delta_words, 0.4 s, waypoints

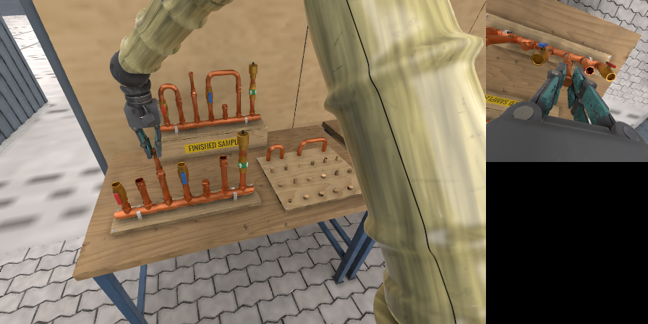R -270 374 563, 0 100 0, -96 0 -27, 15. Base. Head -14 37. Camera 651, 0 60 80, 100 0 0

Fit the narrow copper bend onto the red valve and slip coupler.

R right 0 tipaway 0 open 20 B500500501 E500500
